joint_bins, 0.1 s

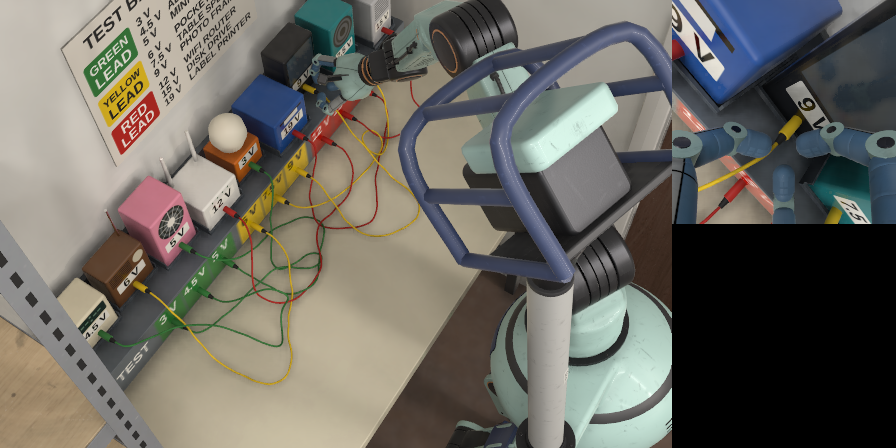R joints 29 41 99 -73 -30 118, 625 -226 129, 74 10 -66, 34 -91 25, 23, tips 0 -20 132, 17 10 133, -17 10 132. Torso joints 287. Base. Camera -158 716 1541, 34 -41 -84, -83 -55 -7

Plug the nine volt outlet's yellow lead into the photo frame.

130 123 136 131 126 123 79 128 128 128 128 128 128 128 128 128 128 128 128 128
